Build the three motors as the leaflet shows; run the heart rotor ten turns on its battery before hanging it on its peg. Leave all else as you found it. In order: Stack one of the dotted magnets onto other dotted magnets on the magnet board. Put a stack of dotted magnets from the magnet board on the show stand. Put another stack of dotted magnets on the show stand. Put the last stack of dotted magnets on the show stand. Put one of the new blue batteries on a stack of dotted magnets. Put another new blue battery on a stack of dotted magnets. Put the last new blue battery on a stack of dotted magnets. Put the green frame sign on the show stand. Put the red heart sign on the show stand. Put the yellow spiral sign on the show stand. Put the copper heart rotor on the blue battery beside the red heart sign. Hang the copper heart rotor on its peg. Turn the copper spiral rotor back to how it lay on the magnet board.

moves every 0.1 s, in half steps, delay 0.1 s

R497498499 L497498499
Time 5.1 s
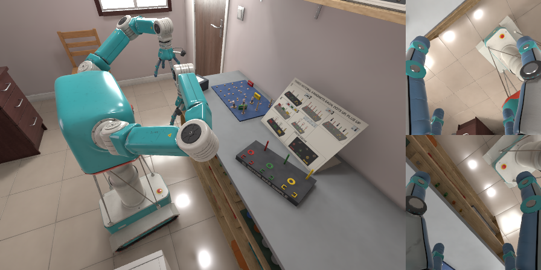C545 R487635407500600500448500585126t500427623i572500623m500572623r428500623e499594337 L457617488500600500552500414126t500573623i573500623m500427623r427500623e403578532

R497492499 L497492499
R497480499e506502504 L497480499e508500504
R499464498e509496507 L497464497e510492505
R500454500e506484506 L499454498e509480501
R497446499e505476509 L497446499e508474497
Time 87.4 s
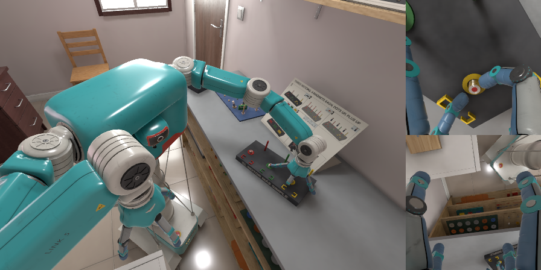C545 R474608288499600500553500585126t500427623i572500623m500572623r428500623e422580246 L600677362500600500572500570023t500518611i594500611m500482612r407500611e557604416

hold
L498488501r499500499
L498476501r498500498
L500470500r498500498
L498474501r497500497
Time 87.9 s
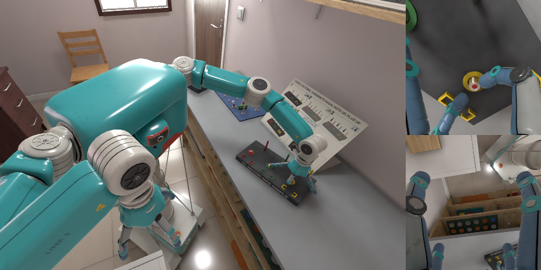C545 R474608288499600500553500585126t500427623i572500623m500572623r428500623e422580246 L600675362500600500572500570023t500518611i595500610m500482612r406500610e557603416

L498482501
hold
hold
hold
Lt500503503i500500499m500497503r499500499
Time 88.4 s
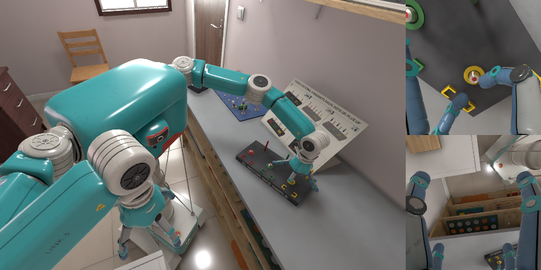C545 R474608288499600500553500585126t500427623i572500623m500572623r428500623e422580246 L600672362500600500572500570023t500518611i595500610m500482612r406500610e558601417

Lt500517511i494500505m500483511r505500504
Lt500536514i485500510m500463514r514500509
Lt500545509i481500511m500453509r519500511
Lt500536502i484500508m500460501r515500508
Lt500523497i491500503r508500503
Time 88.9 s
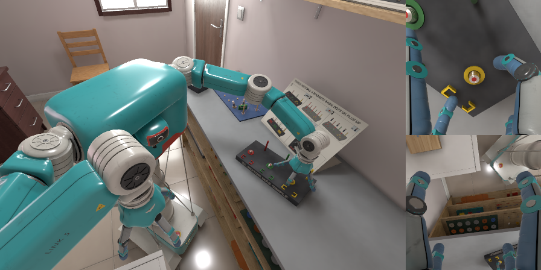C545 R474608288499600500553500585126t500427623i572500623m500572623r428500623e422580246 L600672362500600500572500570085t500550626i581500620m500451626r419500620e558601417

hold
hold
L495480510t500499500i501500499m500501500r500500499
L493462522t500487500i492500499m500510500r509500499
L490442537i489500500m500512500r511500500
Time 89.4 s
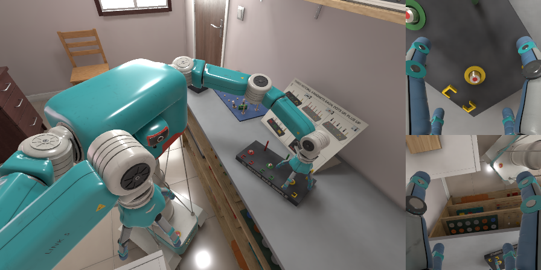C545 R474608288499600500553500585126t500427623i572500623m500572623r428500623e422580246 L600670362500600500572500570126t500572623i571500623m500428623r428500624e558600419

L484428550t500489499i489500499m500511499r510500499
L480426564t500493499i490500499m500510499r510500499e510444583
L476440576t500495500i489500500m500511500r510500500e502450590
L474456588t500495500i488500500m500512500r512500500e495458595
L471470593t500495500i488500500m500512500r512500500e487470602
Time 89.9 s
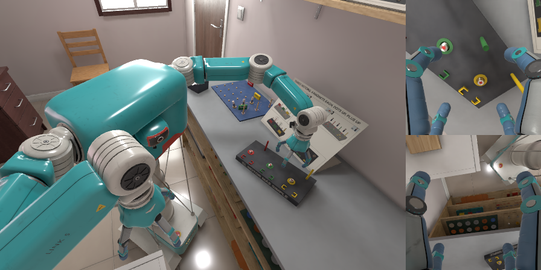C545 R474608288499600500553500585126t500427623i572500623m500572623r428500623e422580246 L595654377501600500572500570097t500556623i556500623m500445623r444500623e561587439

L469486598t500494500i488500500m500512500r511500500e482482600
L471492599t500493500i488500500m500512500r512500500e476484595
L469498598t500492500i488500500m500512500r512500500e470482589
L469498598t500491500i488500500m500512500r512500500e464486589
L469496598t500490500i488500500m500512500r512500500e458486585
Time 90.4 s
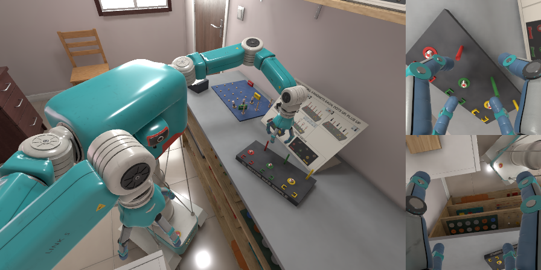C545 R474608288499600500553500585126t500427623i572500623m500572623r428500623e422580246 L587650404501600500572500570071t500547623i539500623m500462623r461500623e555580466

L470498600t500488500i488500500m500512500r512500500e452484581
L470498600t500488500i488500500m500511500r513500500
L470498600t500488500i495500500m500505500r506500500
L470498600t500488500i494500500m500505500r506500500
L469496598t500495500i497500499m500503499r503500499
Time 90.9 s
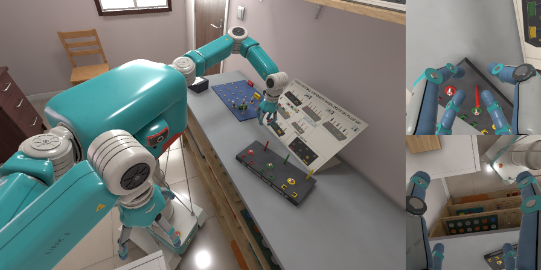C545 R474608288499600500553500585126t500427623i572500623m500572623r428500623e422580246 L579650431501600500572500570039t500530623i523500623m500478623r477500624e541576488

L471496597t500492497i483500493m500516493r517500493
L471498597t500497500i499500500m500501500r502500500
L470498600t500492497i490500496m500510496r510500496
L470498600t500484493i481500489m500519489r519500489
L470498600t500499500i501500500m500499500r499500500
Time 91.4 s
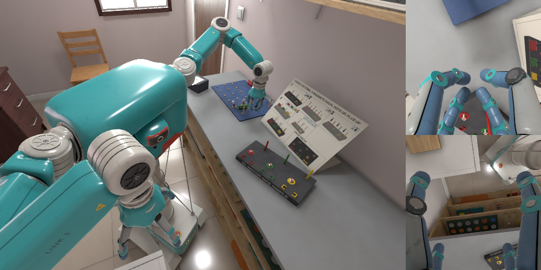C545 R474608288499600500553500585126t500427623i572500623m500572623r428500623e422580246 L570650458500600500572500570021t500520622i515500621m500485621r486500621e521570503

L471498597t500505503i510500504m500489504r490500504
L471498597e433488521
L469502598e438492518
L470516595t500501501m500497502e453494510
L473532590i502500501m500499501r498500501e468496507
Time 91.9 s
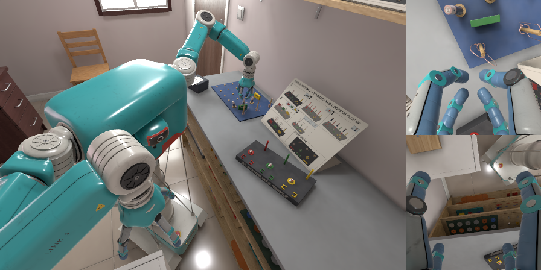C545 R474608288499600500553500585126t500427623i572500623m500572623r428500623e422580246 L562651484500600500572500570025t500520623i518500622m500481622r482500622e502566509

L476546576
L481554560
L487548541
L493532522
L495514510
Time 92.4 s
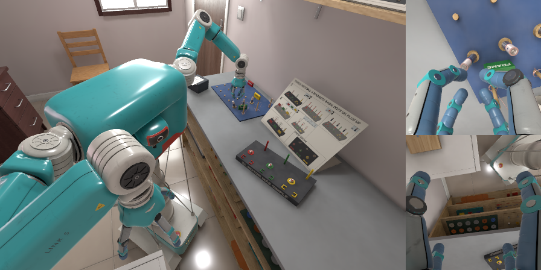C545 R474608288499600500553500585126t500427623i572500623m500572623r428500623e422580246 L556663503500600499572500570026t500520623i520500623m500480623r480500623e499566510

L497502503
hold
hold
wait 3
L499498498
hold
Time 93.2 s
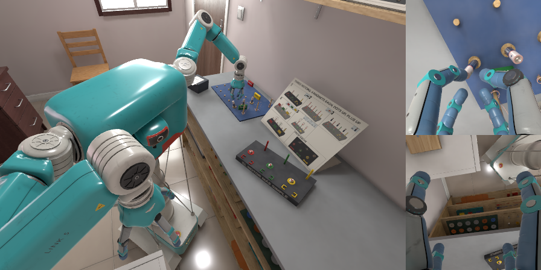C545 R474608288499600500553500585126t500427623i572500623m500572623r428500623e422580246 L555665504500600500572500570026t500520623i520500623m500480623r480500623e500566510

hold
L500498500
hold
L510498503
L525498510
L544498516
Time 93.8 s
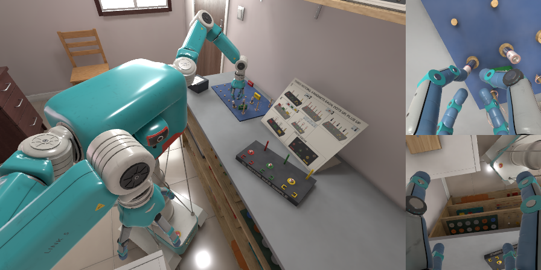C545 R474608288499600500553500585126t500427623i572500623m500572623r428500623e422580246 L557665504500600500572500570026t500520623i520500623m500480623r480500623e501566510

L561498523
L559498522
L542498517
L525498510
L510498505
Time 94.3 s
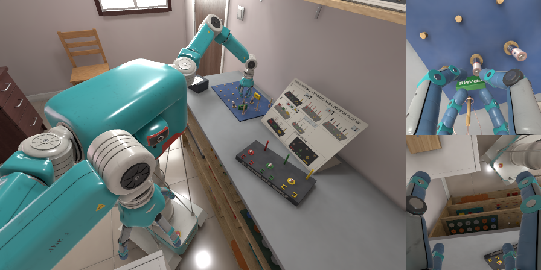C545 R474608288499600500553500585126t500427623i572500623m500572623r428500623e422580246 L570666509500600499572501570026t500520623i520500623m500480623r480500623e512570508

hold
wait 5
L498498501
hold
hold
L498510501
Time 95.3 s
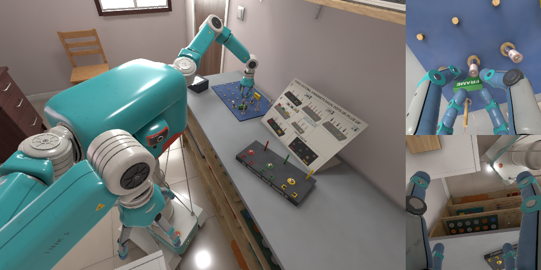C545 R474608288499600500553500585126t500427623i572500623m500572623r428500623e422580246 L571666510500600500572500570026t500520623i520500623m500480623r480500623e513570507

L499522503
L499528503
L498528501
L498524501
L500518500
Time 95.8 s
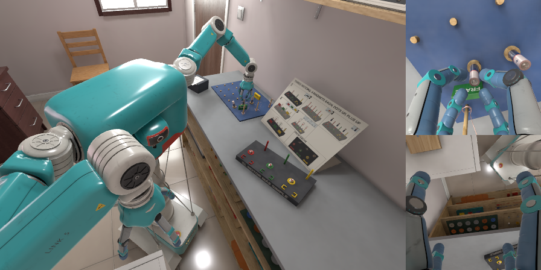C545 R474608288499600500553500585126t500427623i572500623m500572623r428500623e422580246 L571672510500600499571500570026t500520623i520500623m500480623r480500623e516572506

L500510500
hold
hold
Lt500496500i496500500m500504500r504500500
Lt500495500i495500500m500505500r505500500
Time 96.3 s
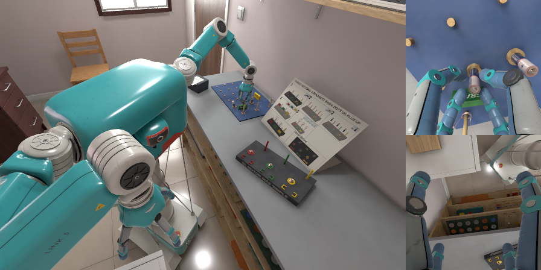C545 R474608288499600500553500585126t500427623i572500623m500572623r428500623e422580246 L571674510500600500571500570026t500520623i520500623m500480623r480500623e518572506

Lt500495500i495500500m500505500r505500500
Lt500495500i495500500m500505500r506500500
Lt500495500i495500500m500505500r506500500
Lt500495500i495500500m500505500r506500500
Lt500495500i494500500m500506500r506500500
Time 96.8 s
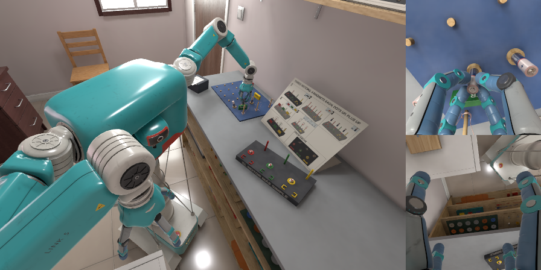C545 R474608288499600500553500585126t500427623i572500623m500572623r428500623e422580246 L571674510500600500571500570012t500512623i513500624m500487624r487500624e518572506

Lt500497498i496500497m500505497r505500497
Lt500495497i492500495m500508495r508500495
hold
Li493500496
hold
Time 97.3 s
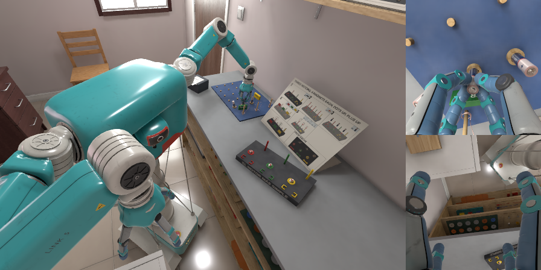C545 R474608288499600500553500585126t500427623i572500623m500572623r428500623e422580246 L571674510500600499571500570010t500511623i512500623m500488623r488500623e518572506

hold
L500484500
L499468496
L501456485
L504450469e474494509
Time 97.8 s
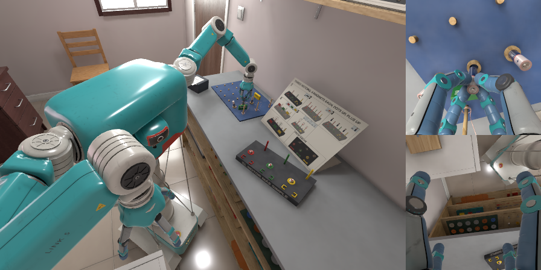C545 R474608288499600500553500585126t500427623i572500623m500572623r428500623e422580246 L571670509500600500571500570010t500511623i512500623m500488623r489500623e516571506

L507436453
L509422442
L510418437
L510426439
L509452448
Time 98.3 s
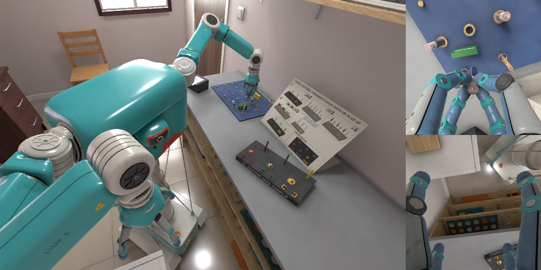C545 R474608288499600500553500585126t500427623i572500623m500572623r428500623e422580246 L574650494500600500572500570010t500511623i512500623m500488623r489500623e509569508

L506478458
L505492466
L505498471
L505512460
L508526440
